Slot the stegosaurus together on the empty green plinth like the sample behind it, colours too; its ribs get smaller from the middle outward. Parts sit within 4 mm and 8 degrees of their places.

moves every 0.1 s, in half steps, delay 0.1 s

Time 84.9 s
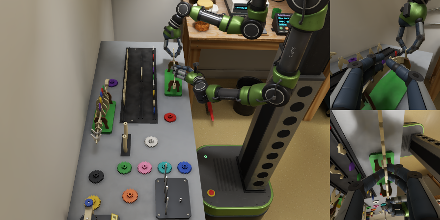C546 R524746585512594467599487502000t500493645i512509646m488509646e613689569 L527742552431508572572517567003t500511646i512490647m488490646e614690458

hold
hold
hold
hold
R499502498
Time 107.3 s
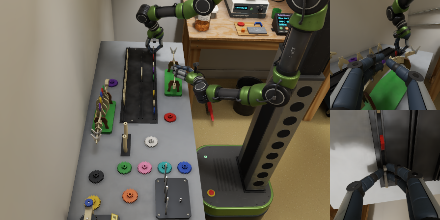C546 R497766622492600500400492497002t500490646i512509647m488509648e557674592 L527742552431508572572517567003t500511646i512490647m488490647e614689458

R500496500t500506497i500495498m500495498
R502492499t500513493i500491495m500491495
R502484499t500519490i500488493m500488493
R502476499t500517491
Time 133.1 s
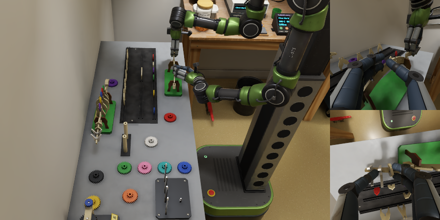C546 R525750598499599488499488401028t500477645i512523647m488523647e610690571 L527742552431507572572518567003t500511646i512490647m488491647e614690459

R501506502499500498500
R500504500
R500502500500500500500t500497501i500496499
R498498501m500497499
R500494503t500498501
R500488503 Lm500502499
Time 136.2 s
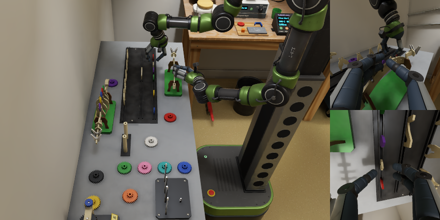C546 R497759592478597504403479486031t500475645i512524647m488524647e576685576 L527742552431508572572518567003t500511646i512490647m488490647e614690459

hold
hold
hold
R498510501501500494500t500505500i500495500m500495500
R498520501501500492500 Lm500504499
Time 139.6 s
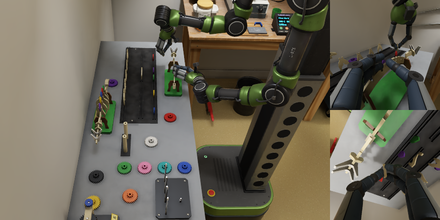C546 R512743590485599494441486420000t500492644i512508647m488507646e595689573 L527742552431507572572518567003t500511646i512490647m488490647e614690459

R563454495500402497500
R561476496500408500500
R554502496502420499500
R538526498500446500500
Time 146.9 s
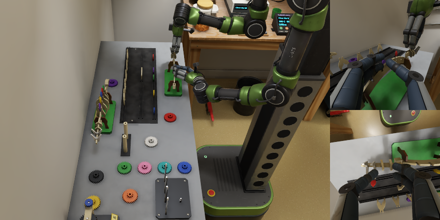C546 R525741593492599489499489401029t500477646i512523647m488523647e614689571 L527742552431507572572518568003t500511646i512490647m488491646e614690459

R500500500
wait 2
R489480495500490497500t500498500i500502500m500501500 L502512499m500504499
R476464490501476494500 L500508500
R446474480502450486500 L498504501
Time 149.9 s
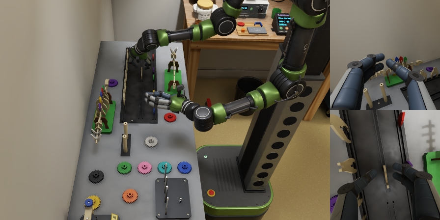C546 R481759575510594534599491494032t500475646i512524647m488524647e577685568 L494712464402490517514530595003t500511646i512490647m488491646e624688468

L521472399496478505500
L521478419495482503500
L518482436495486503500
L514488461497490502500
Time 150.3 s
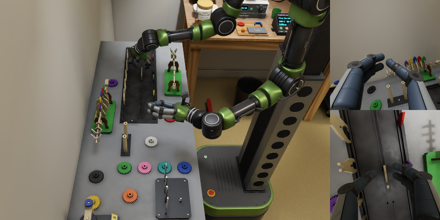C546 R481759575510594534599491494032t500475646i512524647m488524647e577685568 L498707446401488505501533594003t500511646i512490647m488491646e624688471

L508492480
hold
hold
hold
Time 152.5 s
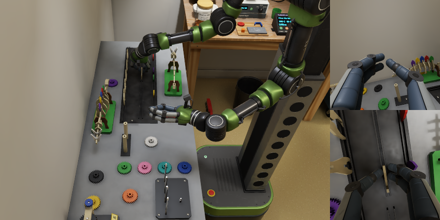C546 R482764575509594534600492495005t500489646i512513647m488510647e576685568 L498707444401487503498533594003t500511646i512490647m488491646e624688472

Rt500506500i500494500m500494500
Rt500500499i500494500m500498499
R503498500t500503499i500498499m500495498
R503496500t500509496i500495497m500491496
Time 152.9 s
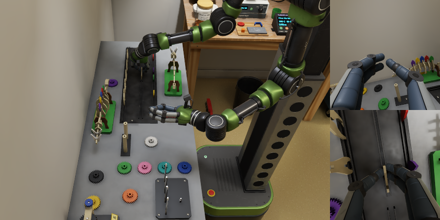C546 R482764575509594534600492495002t500489646i512508647m488509648e576685568 L498707444401487503498533594003t500511646i512490647m488491646e624688472

R503490500t500517492i500491495m500487494
R502482499t500520490i500487494m500484493
R503476500t500518490m500484492
R503480500t500517491
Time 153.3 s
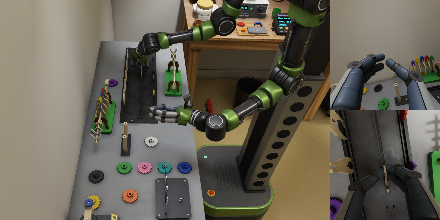C546 R482762575509594534600492495000t500492645i512509647m488509647e577685568 L498707444401487503498533594003t500511646i512490647m488491646e624688472

hold
Rm500484493
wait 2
R505476494499502498500
R516452484
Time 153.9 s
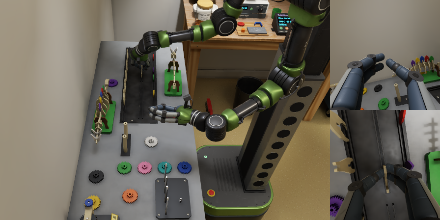C546 R482761575509594534600492495000t500492645i512509647m488509647e577685568 L498707444401488503498533594003t500511646i512490647m488491646e624688472

R538438461497502492500
R559436438493500487500
R576442421493500483500
R582444412492500481500
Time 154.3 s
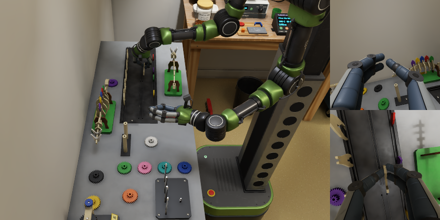C546 R488751568513594531599488495000t500492645i512509647m488509647e583687567 L498707444401487503498533594003t500511646i512490647m488491646e624688472

R586448407490502480500
R587450406490502480500
R587452406490502480500
R587454406489502481500
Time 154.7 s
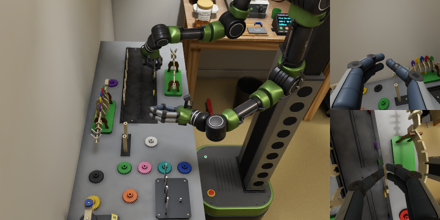C546 R502743553523594527597477495000t500492645i512509647m488509647e589688566 L498707444401487503498533594003t500511646i512490647m488491646e624688472

R587456408489502481500
R584464411489502481500
R568494427491502484500
R550526447493502487500
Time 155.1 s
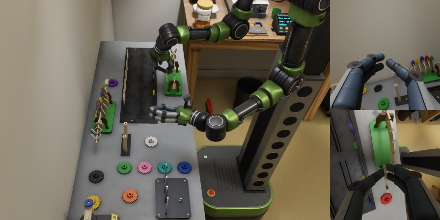C546 R518736536533592521594467496000t500492645i512509647m488509647e591688564 L498707443401487503498533594003t500511646i512490647m488491646e624688472

R529548472
R513550488
R505536497499500498500
R503520500
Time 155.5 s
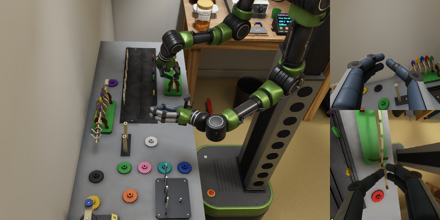C546 R521743532537591519593463496000t500492645i512509647m488509647e592688564 L498707443401488503498533594003t500511646i512490647m488491646e624688472

hold
hold
hold
R503502500499500498500
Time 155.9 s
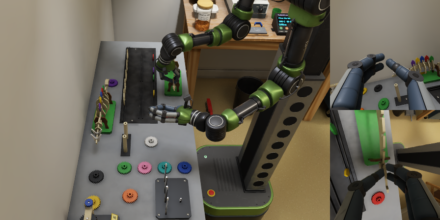C546 R521745532537591519593463496000t500492645i512509647m488509647e592688564 L498707443401487503498533594003t500511646i512490647m488491646e624688472

R503504500
R501504502
hold
R500502503
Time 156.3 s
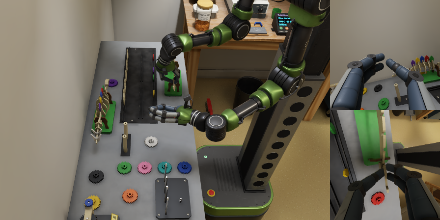C546 R521745532538591519593462496000t500492645i512509647m488509647e592688564 L498707443401488503498533594003t500511646i512490647m488491646e624688472

R499502506t500516492i500486494
R499502506501500502500
R498500504505500504500
R503500500511498512500
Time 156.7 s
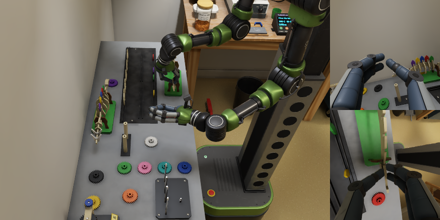C546 R521746533537591520593463496000t500492645i512509647m488509647e591688564 L498707443401487503498533594003t500511646i512490647m488491646e624688472

R508500497518496522500
R513500493521496529500
R515500494519496533500
R514502495514498530500
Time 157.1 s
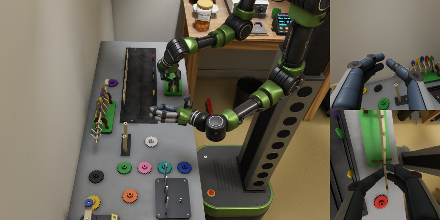C546 R522746532522593531598479495000t500492645i512509647m488508647e596689565 L498707443401487503498533594003t500511646i512490647m488491646e624688472

R513502498507500524500
R509504499
R507504500500500507500
hold
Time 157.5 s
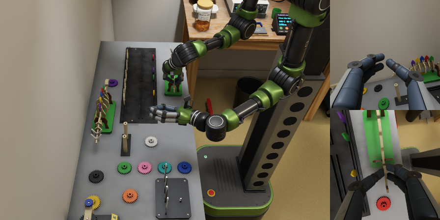C546 R523746531514593533599487494000t500492645i512509647m488508647e599689567 L498707443401487503498533594003t500511646i512490647m488491646e624688472

hold
hold
R502504503
R502506503
R502510503
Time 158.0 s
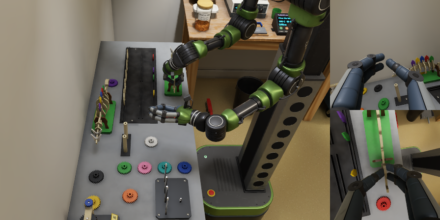C546 R523747531513594533599488495000t500492645i512509647m488508647e600689567 L498707443401487503498533594003t500511646i512490647m488491646e624688472

R504510502497500500500
R504512502
R502512503
R502512503
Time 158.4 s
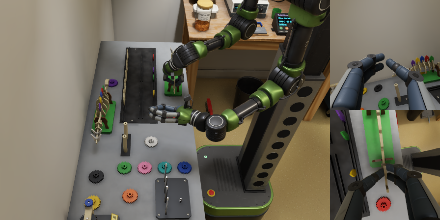C546 R523748531514594532599487495000t500492645i512509647m488509647e600689567 L498707443401487503498533594003t500511646i512490647m488491646e624688472

R502512503
R502512503
R502512503498500501500
R502510503
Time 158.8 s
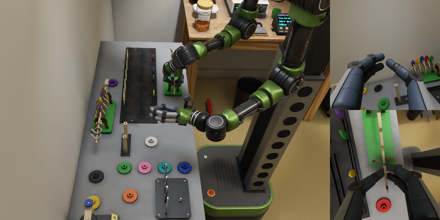C546 R523749532514594532599487495000t500492645i512509647m488509647e600689567 L498707443401487503498533594003t500511646i512490647m488491646e624688472

hold
Ri500485493
hold
hold
R501502502t500508497i500492497m500492497
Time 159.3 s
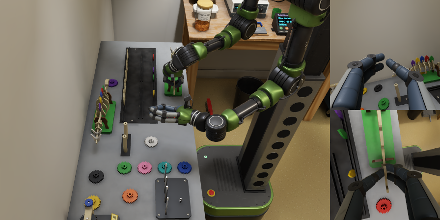C546 R523750532513594531599488495000t500492645i512508646m488509647e600689568 L498707443401487503498533594003t500511646i512490647m488491646e624688472

R501498502t500501500i500500501m500499500
Rt500498500i500502500m500501500
R501496502t500497500i500503500m500503500
R503492500t500497499i500503499m500503499
R503484500t500494499i500506499m500506499
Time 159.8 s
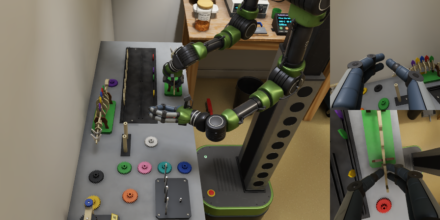C546 R523750532513594531599488495004t500489646i512511647m488511648e600689568 L498707443401488503498533594003t500511646i512490647m488491646e624688472

R503478500t500495500i500504500m500504499
R503474500i500502500
R503474500
R501476502
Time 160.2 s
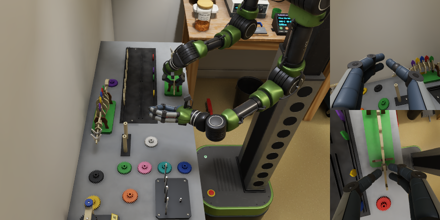C546 R523746532513594531599488495013t500485645i512515646m488515647e600689568 L498707444401487503498533594003t500511646i512490647m488491646e624688472

R501484502
hold
hold
hold
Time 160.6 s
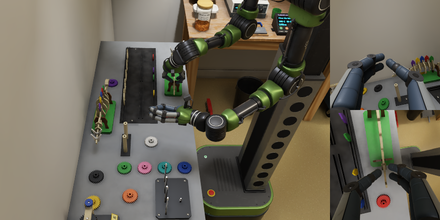C546 R523744532513594531599488495013t500484645i512515646m488515647e600689568 L498707443401487503498533594003t500511646i512490647m488491646e624688472

R493482510498524501500t500495500i500504500m500504500 L489502498475502503500t500504500i500496500m500496500
R484470519497550502500t500491500i500509500m500509500 L476504497451506503500t500512500i500488500m500487500
R472468530494578502500m500508500 L465508496430512506500t500519500i500481500m500481500
R466480534492596503500 L462512498425516505500
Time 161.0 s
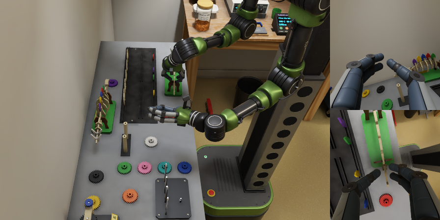C546 R521740534519595526596488473027t500477645i512521646m488522647e597689566 L495707443401487508500553585022t500521646i512481647m488481646e621689470

R463490538492604503500 L463516500423520506500m500490500
R463496538492608506500t500499500 L466518500423522506500
R465498540493608507500 L471520501423524506500
R464500543493608510500 L474522501425528505500
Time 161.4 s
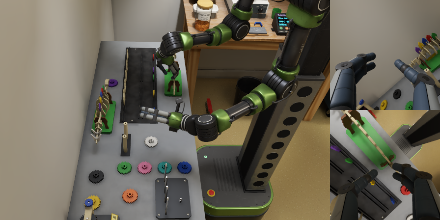C546 R515740539526596509569487429031t500475645i512524646m488524647e588688563 L489710443403490523505581558041t500530646i512471647m488472647e614689465

R464500543492608516500 L477524499426530503500
R467502543488606521500 L479524498426532503500
R466502542484604526500 L481526494428534502500
R469502542480602531500 L484528492430538501500
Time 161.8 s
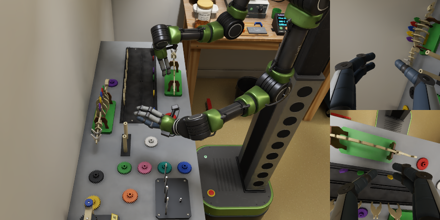C546 R509740545517598488516486402031t500475645i512524646m488524647e584687565 L485715443409501542510598518042t500530646i512471647m488471647e607690461

R469502542479602532500 L489530488430540498500
R472502540477602533500 L493530483432542497500
R472502537476604529500 L495530479433544496500
R473500534479604525500 L499532474434546493500
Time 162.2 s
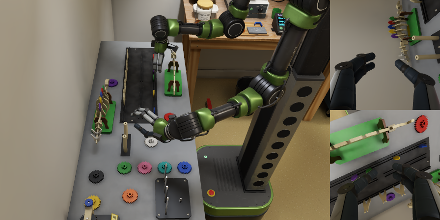C546 R503740551487596474464472411031t500475645i512524646m488524647e589688569 L483720441421522557509597476042t500530646i512471647m488471647e600689457

R473500531478606518500 L502534469434546493500
R473502531479606515500 L505536462435548492500
R473502531479608508500 L506538457437548491500
R473502531478608503500 L510538451439550487500
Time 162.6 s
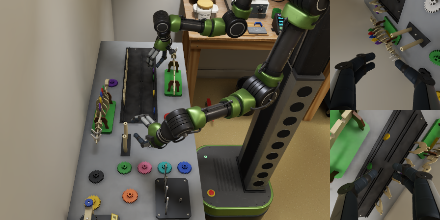C546 R497741556462590478424456451031t500475645i512524646m488524647e591689570 L484727436439548563501580441042t500530646i512471647m488471647e592688453

R470500531480608497500 L511538446440552484500
R469502532481606491500 L513540439441552483500
R466500532483606483500 L514542434441552483500
R466500532482606478500 L515544428442552480500
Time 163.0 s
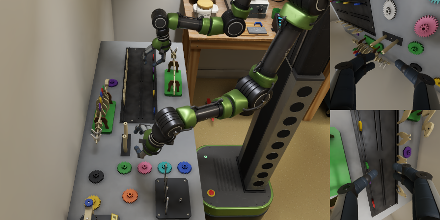C546 R491741562456590497411457516031t500475645i512524646m488524647e586688571 L486736425466576556483553417042t500530646i512471647m488471647e585686449

R465500530484604470500 L513544422443554479500
R464500533484602464500 L514546419444554476500
R461500535488602462500 L513548415444554473500
R461500538489602461500 L511548411446552472500
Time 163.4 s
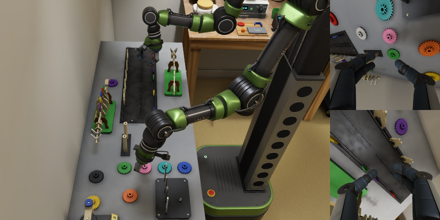C546 R485742567476597509431476568031t500475645i512524646m488524647e573684573 L489744411492593535461529413042t500530646i512471647m488471647e578683446

R461500538490604465500 L508546411449550473500
R462498537492604471500 L507544417451546473500
R462498537495606476500 L505540425458542476500
R464498536496608481500 L504536436465536478500
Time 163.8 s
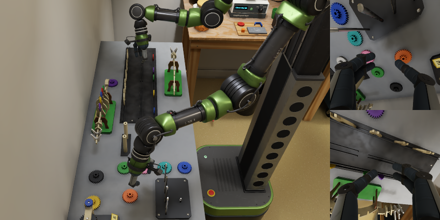C546 R479742573499599512471488595031t500475645i512524646m488524647e561678576 L490751398511599511444515419042t500530646i512471647m488471647e571680443

R465500537497608485500 L502530447470530482500
R465500537497608490500 L500524458477522485500
R465502537497610492500 L500514473484514492500
R463500538497610495500
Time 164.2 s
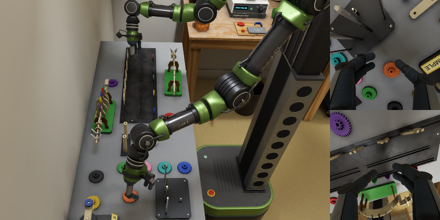C546 R473742579514599506531490594031t500475645i512524646m488524647e556675580 L491757388522597492432510427042t500530646i512471647m488471647e565677441

R465500540495610496500
R466500539493608497500
R466502539490608497500
R467504536489606498500 L501498502500500500500
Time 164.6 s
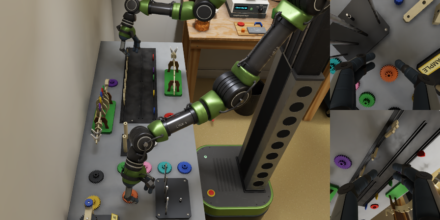C546 R466743585517598491585490552031t500475645i512524646m488524647e556675582 L491757387523597489431508428042t500530646i512471647m488471647e565677441

R470514531490592500500 L501498502
R477524526494574502500
R487522516497546502500
hold
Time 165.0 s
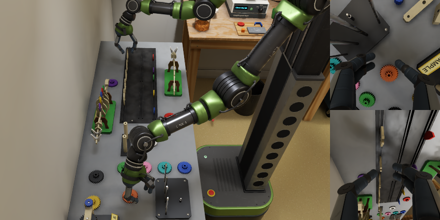C546 R462745590511597480599491511031t500475645i512524646m488524647e557675584 L490757387523597489431509429042t500530646i512471647m488471647e565676441

R501504502500508500500
hold
hold
hold
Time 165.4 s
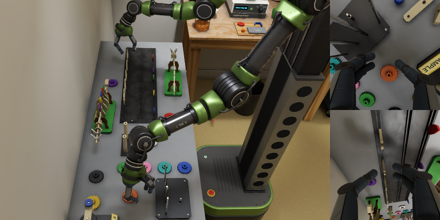C546 R461747590510597479599491505031t500475645i512524646m488524647e557675583 L490757387523597489431509429042t500530646i512471647m488471647e565676441

B500503500
B500513500
B500526500
B500539500
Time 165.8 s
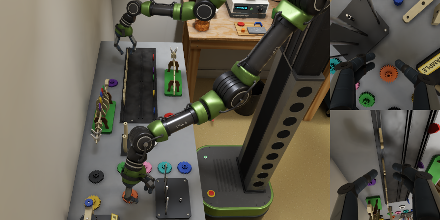C546 R461747588510597479599491505031t500475645i512524646m488524647e557675578 L490756385523597489431508428042t500530646i512471647m488471647e565676436

B500549500
B500555501
B500557501
B500554501
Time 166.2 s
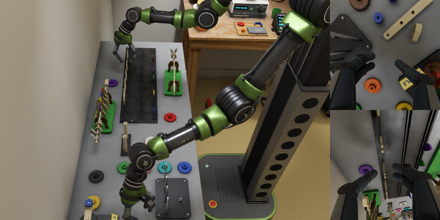C546 R462746561510597480599491506031t500475645i512524646m488524647e558675556 L492758359523597490431509428042t500530646i512471647m488471647e566676413

B500548500
R501500509 B500538500
B500527500
B500513500
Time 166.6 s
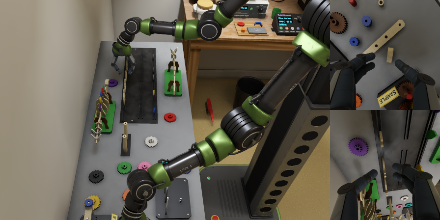C546 R462746545510597480599491505031t500475645i512524646m488524647e558675539 L492758343523597490431509428042t500530646i512471647m488471647e567677397

hold
hold
hold
hold
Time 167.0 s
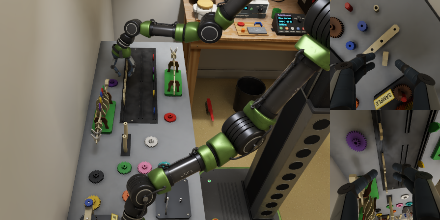C546 R462747545510597479599491505031t500475645i512524646m488524647e558675538 L492757342523597489431508428042t500530646i512471647m488471647e567677396

hold
L503516493t500498500i500502500m500502500
L504532495t500489500i500510500m500510500
L503546498t500488500i500512500m500512500
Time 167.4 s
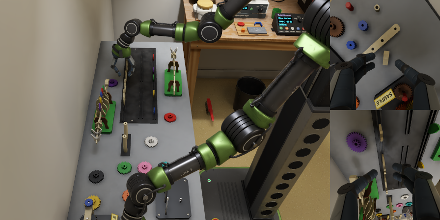C546 R462746544510597480599491506031t500475645i512524646m488524647e558675538 L492759341523597490431509428037t500527646i512473647m488473647e566676395

L504552499t500487500i500513500m500512500
L503548498t500497499i500503499m500502499
L504538499t500492497i500506498m500506498
L503522498t500498499i500502499m500501499
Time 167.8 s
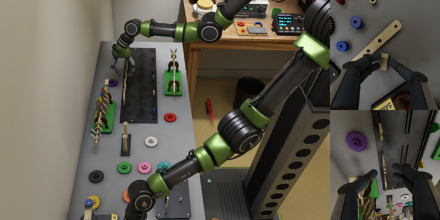C546 R462747544510597480599491505031t500475645i512524646m488524647e558675538 L492767341523597489431509428017t500517645i512483646m488483646e561672393

Lt500493498i500506499m500506499
Lt500490497i500509498m500508498
Lt500487495i500511497m500511497
Li500510496m500510497
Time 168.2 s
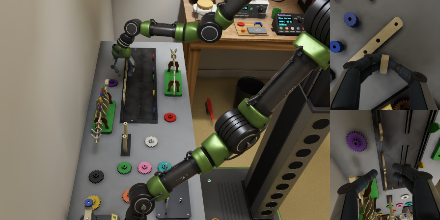C546 R462746544510597480599491505031t500475645i512524646m488524647e558675538 L492769340523597489431509428010t500513644i512486646m488485646e560672392

Li500510496
L503496500
L503490500
L503482500
L503474500
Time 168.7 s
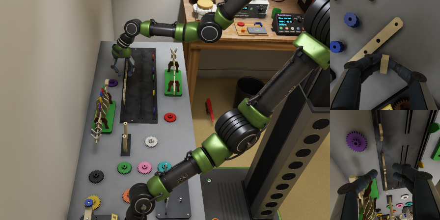C546 R462747544510597480599491505031t500475645i512524646m488524647e558675538 L492769341523597489431509428010t500513644i512486646m488486646e561672393

hold
L504486502
hold
L501496502
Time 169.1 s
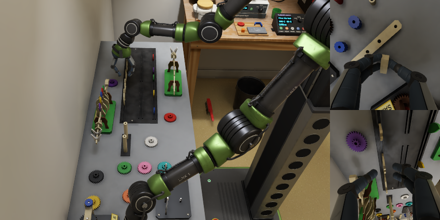C546 R462747544510597480599491505031t500475645i512524646m488524647e558675538 L493766341523597489431509428010t500513644i512486646m488486646e563674393

hold
hold
L499476516499496506500
L497454537499492513500
